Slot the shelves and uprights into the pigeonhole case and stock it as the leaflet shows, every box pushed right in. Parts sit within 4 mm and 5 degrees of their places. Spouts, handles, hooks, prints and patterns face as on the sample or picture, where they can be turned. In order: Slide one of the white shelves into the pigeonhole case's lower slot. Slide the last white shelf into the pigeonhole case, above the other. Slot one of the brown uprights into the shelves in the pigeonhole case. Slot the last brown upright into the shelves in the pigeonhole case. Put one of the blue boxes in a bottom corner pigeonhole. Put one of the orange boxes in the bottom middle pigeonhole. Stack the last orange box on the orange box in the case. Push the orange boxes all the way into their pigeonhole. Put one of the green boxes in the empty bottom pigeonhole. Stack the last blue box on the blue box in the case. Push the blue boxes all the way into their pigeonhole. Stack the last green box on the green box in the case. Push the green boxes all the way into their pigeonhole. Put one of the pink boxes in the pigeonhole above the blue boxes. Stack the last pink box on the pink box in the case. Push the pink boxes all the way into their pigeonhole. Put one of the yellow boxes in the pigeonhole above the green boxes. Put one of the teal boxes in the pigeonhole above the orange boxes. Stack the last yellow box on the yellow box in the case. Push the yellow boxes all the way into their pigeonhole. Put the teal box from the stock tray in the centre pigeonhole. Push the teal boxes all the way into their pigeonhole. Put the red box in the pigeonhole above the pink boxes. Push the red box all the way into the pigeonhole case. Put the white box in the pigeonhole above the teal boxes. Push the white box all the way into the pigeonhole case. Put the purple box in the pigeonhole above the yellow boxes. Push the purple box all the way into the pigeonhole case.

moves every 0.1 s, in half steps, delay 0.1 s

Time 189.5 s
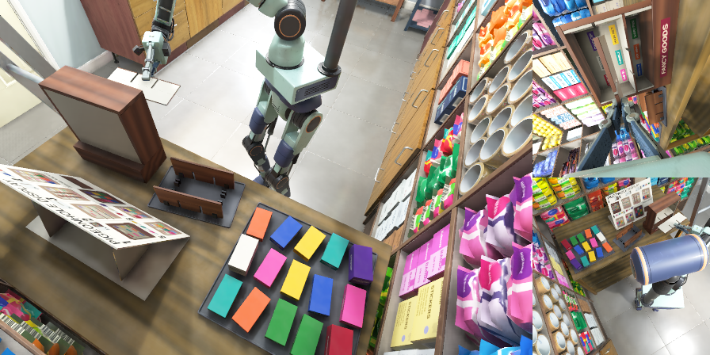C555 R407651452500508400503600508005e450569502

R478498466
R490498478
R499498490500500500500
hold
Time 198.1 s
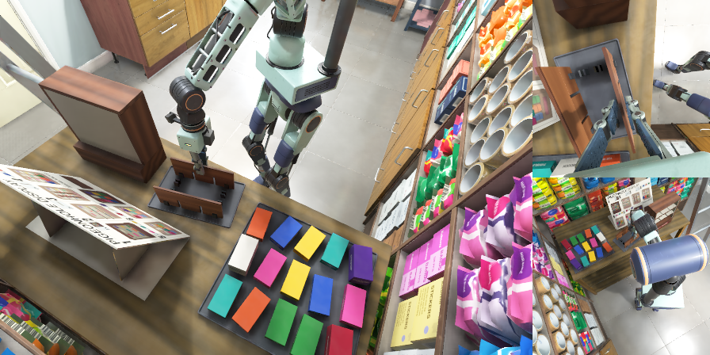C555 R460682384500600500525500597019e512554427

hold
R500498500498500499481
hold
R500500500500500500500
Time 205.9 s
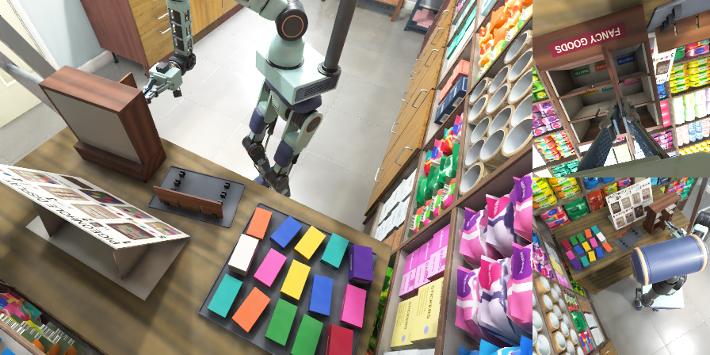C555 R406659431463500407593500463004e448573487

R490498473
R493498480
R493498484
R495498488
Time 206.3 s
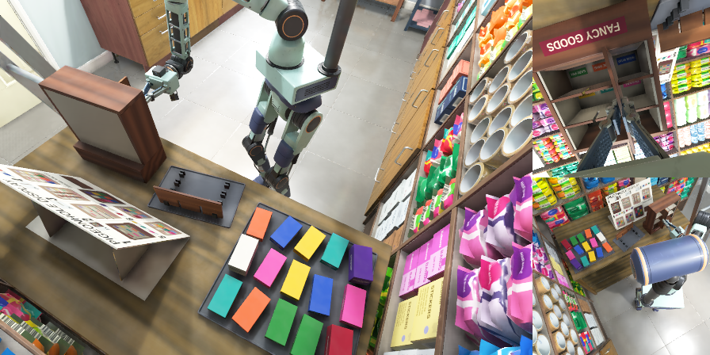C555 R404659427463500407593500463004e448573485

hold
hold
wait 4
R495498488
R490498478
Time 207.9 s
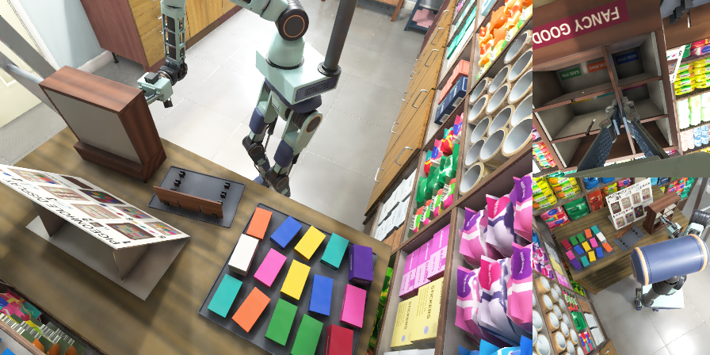C555 R400660417463500407593500463004e449573480

hold
R498498496498500499513
hold
hold
hold
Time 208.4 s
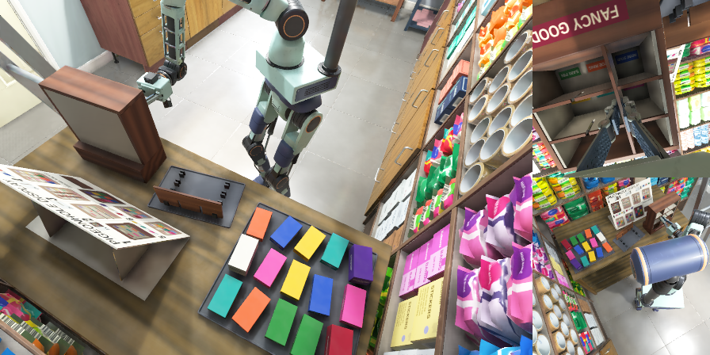C555 R400659416463500407593500463012e449573480

hold
hold
R504502509
R509502524
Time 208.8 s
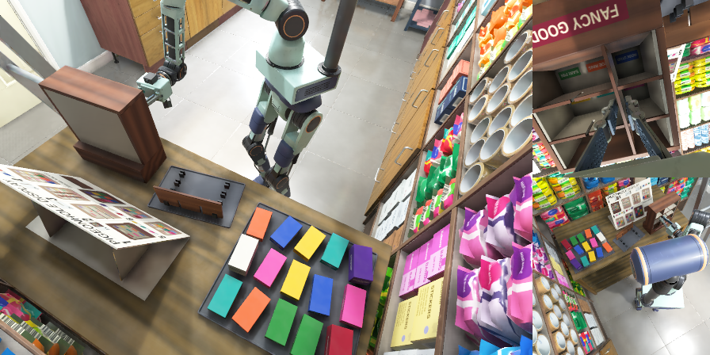C555 R400659416463500407593499463019e449574480

R520500541503498502500
R533500556509494505500
R548502546516486509500
R557504521523480513500
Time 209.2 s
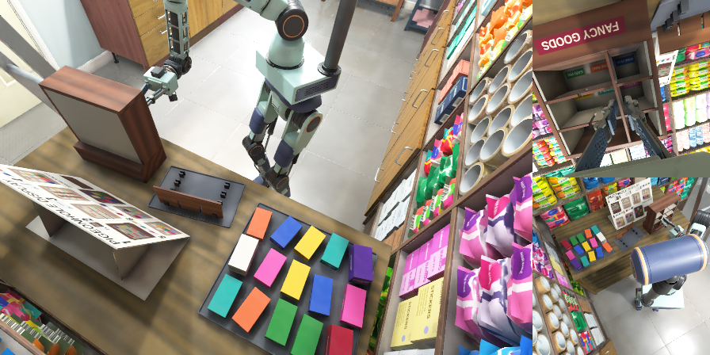C555 R406660426465503406594503465019e449572483

R562504496526476515500e527460474
R565504484529476514500
R563506478529476514500
R561506475527476513500
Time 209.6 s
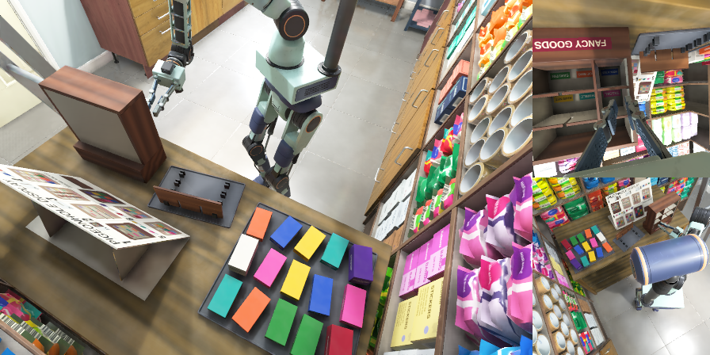C555 R419660425480519404597518484019e455563479

R557504468527476513500
R554506466529476514500
R551506463528476516500
R549506459527476513500
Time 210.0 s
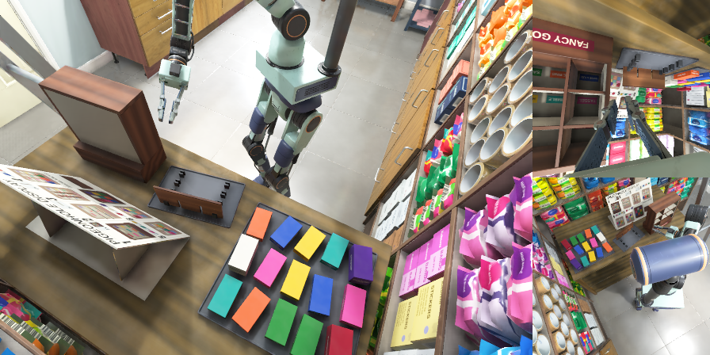C555 R431662419494538408595530506019e464554472

R546504455527476513500
R545504454529476514500
R540506449529476514500
R535506446529478514500e559476465
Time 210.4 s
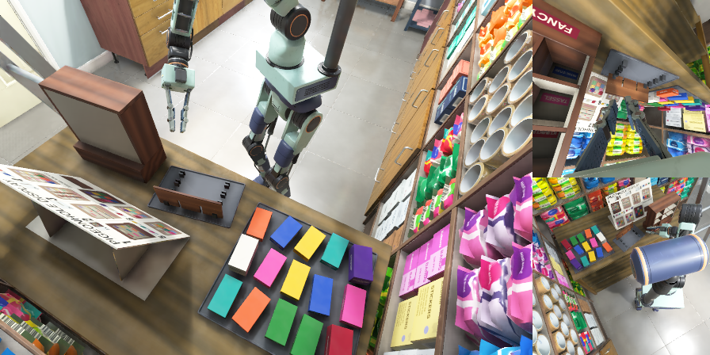C555 R441663409505556418589536530019e476545466

R532506444529478514500
R529504445527476513500
R525504445526476515500
R521506443526476515500
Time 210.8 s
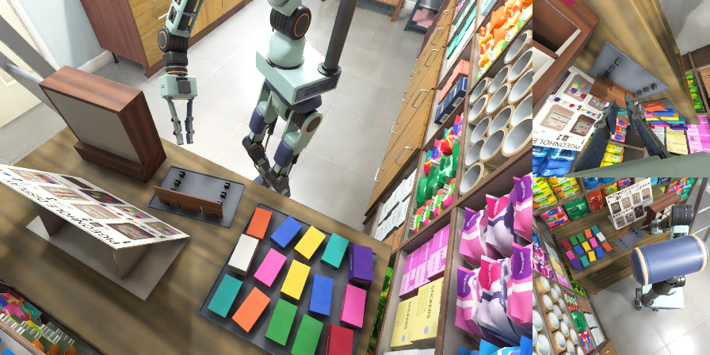C555 R447664397512573433577536552019e487541458

R518504441529478514500
R514504439529478514500
R512504438528478516500
R511506440526478515500
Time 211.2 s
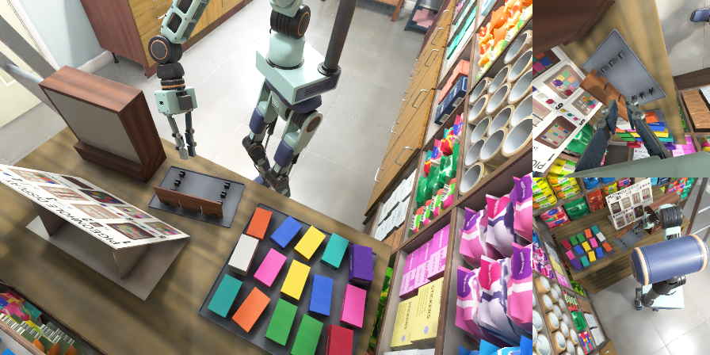C555 R451665384513587452563530572019e496541450

R507504439526478515500e538534434
R504504440528478516500
R505504438529476514500
R503504439527478513500
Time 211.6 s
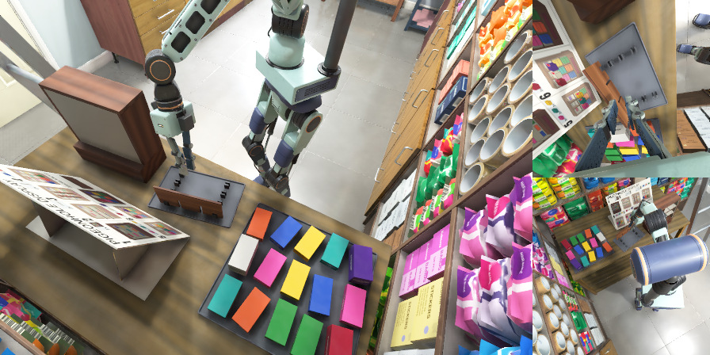C555 R452666371510596473546519587019e503549436

R498504439526478515500
R500504440526478515500
R499504449521480512500
R498502464513486510500
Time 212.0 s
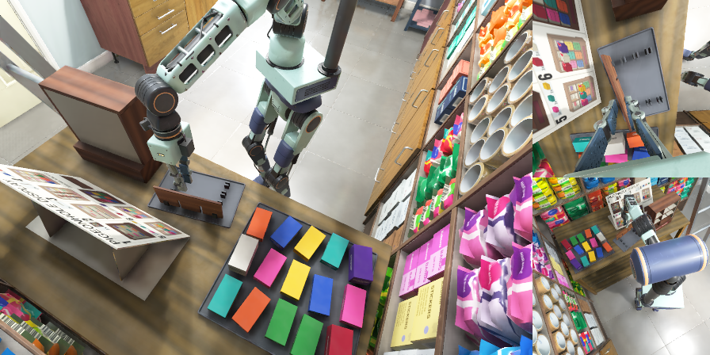C555 R452667358503600495529504596019e507562422

R498500480506492506500
hold
R499500497500500500500
R500500500
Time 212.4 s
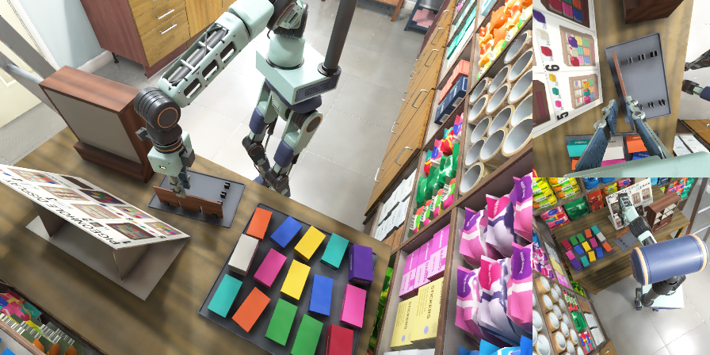C555 R452667354500600500524500597019e507569418

hold
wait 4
R501508505
R503518511
R503532511
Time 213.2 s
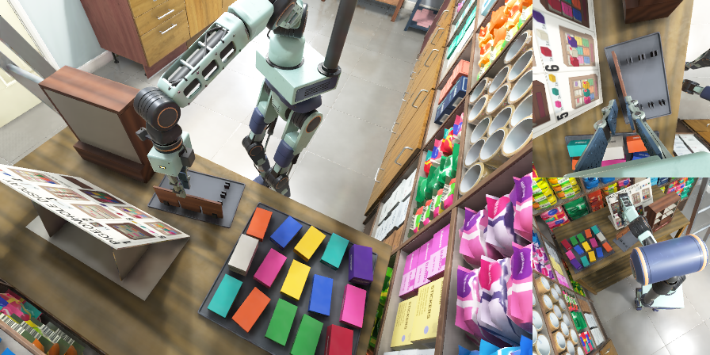C555 R452668354500600500524500597019e507569418

R502540508
R500546504
R499546502
R500536500
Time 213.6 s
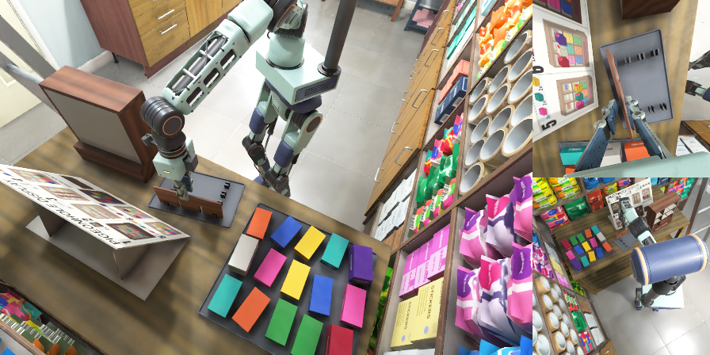C555 R452676356500600500524500597019e507571417

R500526500
R500514500
hold
hold
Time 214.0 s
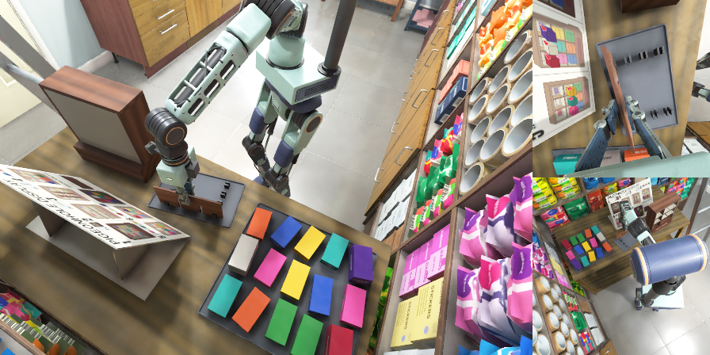C555 R452682356500600500524500597019e507574415

R500500500500500500481
R500500500
hold
hold
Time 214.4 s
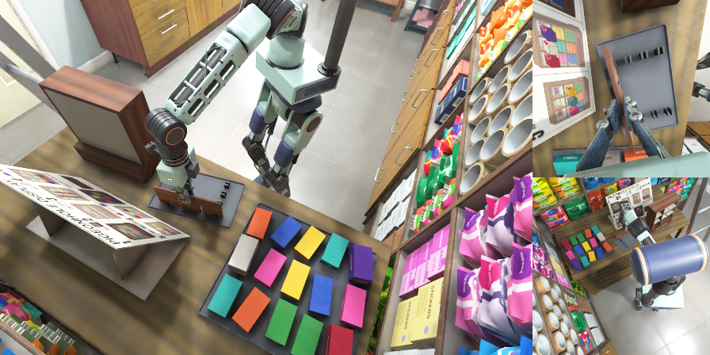C555 R452682356500600500524500597007e507574415

hold
hold
hold
hold
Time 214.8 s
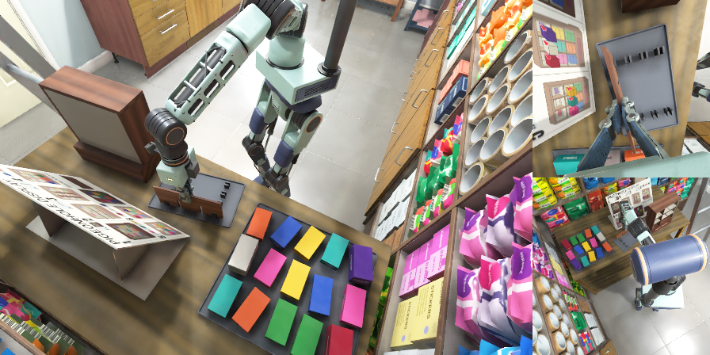C555 R452682356500600500524500597005e507574415

R500482500
R500460500
R500430500
R501408503500500500500e513462517
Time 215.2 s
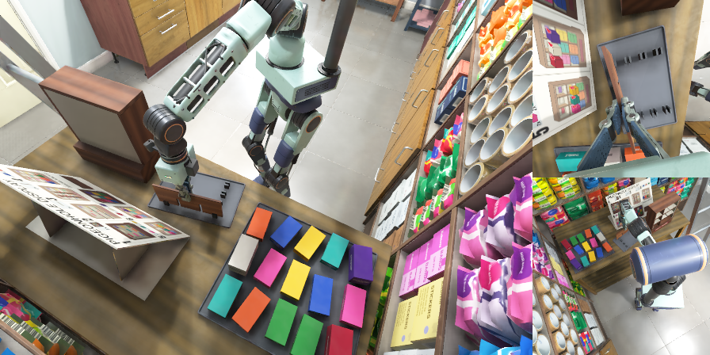C555 R452678356500600500525500597005e507572416

R501394505498502499500
R503400511495504497500
R501428538486512492500
R504460565478520485500
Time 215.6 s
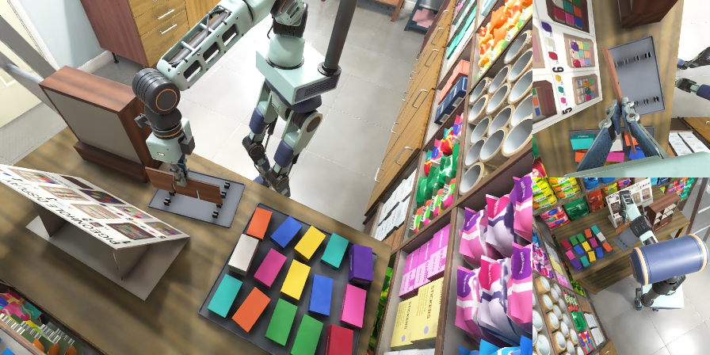C555 R453657357500600498526502597005e510562422

R505478579474522485500
R503486580474522485500
R500490581474524485500
R495492580474524485500
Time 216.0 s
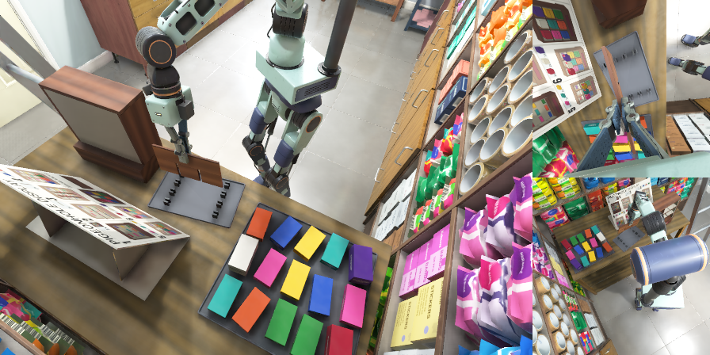C555 R453651372508597478542517589005e510544438

R491494580474522485500
R489496579474522485500
R487498580474522485500
R483496578474522485500e480486546
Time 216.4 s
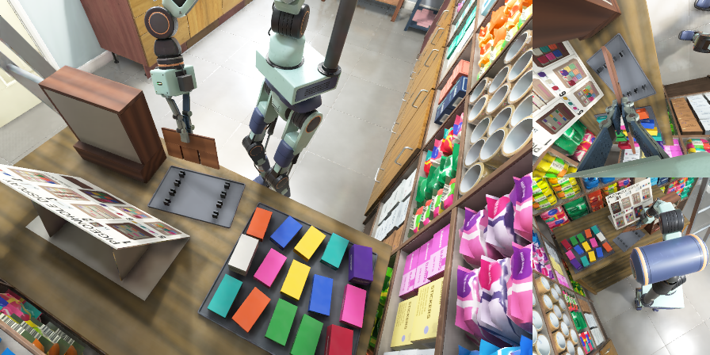C555 R452649390512589456559529575005e506534455

R479498578475522483500
R474502577474522485500
R470502577474522485500
R468502576474522485500
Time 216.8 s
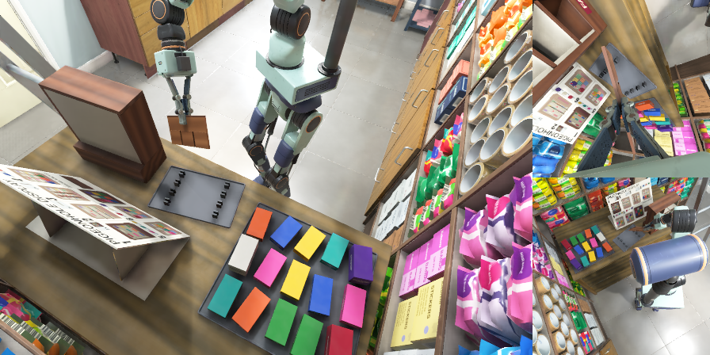C555 R448649407512577437574535558005e500532465

R464504574474524485500
R462506570473524487500
R459508568473522487500
R455510566472522484500
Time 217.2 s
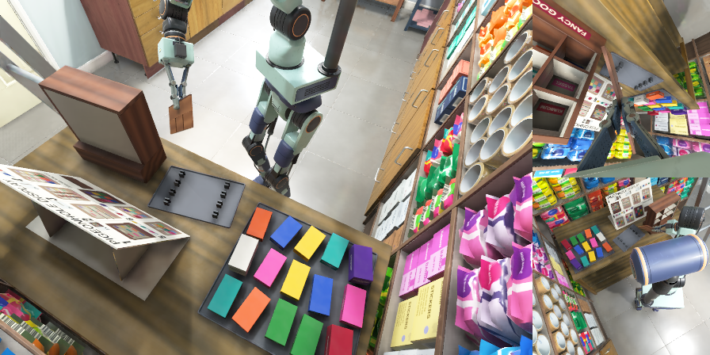C555 R440650423507561421586536535005e488536470

R450510563472522484500
R446510561473522487500
R441510559473524487500e425558531
R439512555474524485500
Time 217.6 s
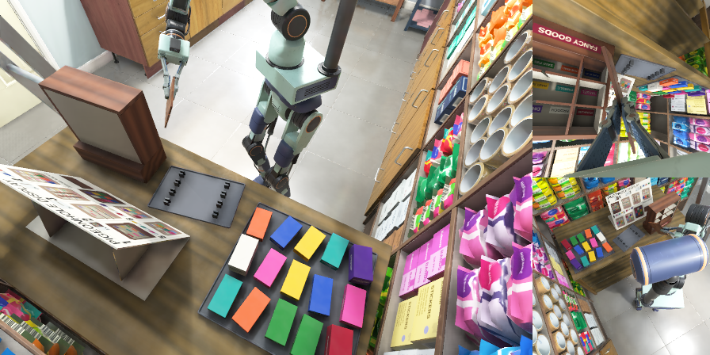C555 R430652437498543410594532513005e471546476

R435514548474524485500
R432514546473524487500
R429514540471524486500
R427516532471524486500
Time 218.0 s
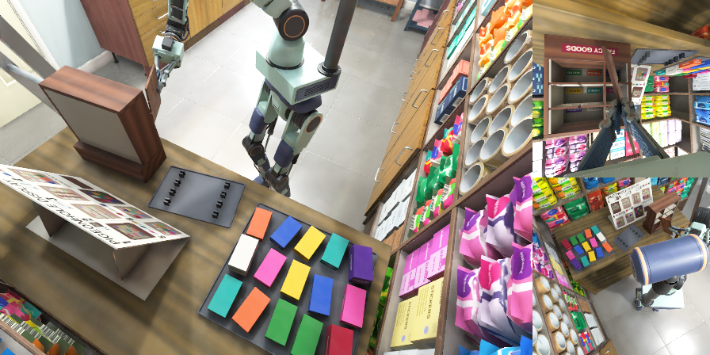C555 R416654448485525404597522491005e457560484

R423516523474524485500
R423516514474524485500
R435512497476522489500e476546514
R449510485483518490500e484534500
